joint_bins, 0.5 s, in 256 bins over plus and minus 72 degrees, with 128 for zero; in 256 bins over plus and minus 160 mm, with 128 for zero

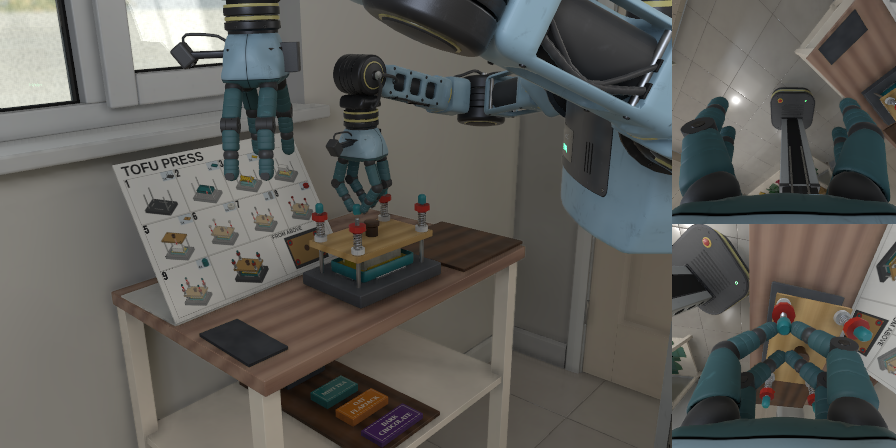R joints 50 67 -44 120 -99 105 -103, 405 -288 183, -1 -1 -100, 86 -50 0, 11, tips 18 -13 131, 19 14 131, -19 7 130, -19 -5 131. L joints 118 24 -99 80 -65 97 -34, 495 86 347, 0 0 -100, 0 -100 0, 112, tips 19 66 131, 19 -66 131, -19 -66 131, -19 66 131. Torso joints 690. Base. Camera 335 778 489, 11 -95 -31, -99 -10 -3

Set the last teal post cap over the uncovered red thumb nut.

126 128 127 128 126 125 128 0 128 128 128 128 128 128 128 128 128 128 128 128 128 128 128 128 128 128 128 255 128 128 128 128 128 128 128 128 128 128 128 128 128 128 128 128
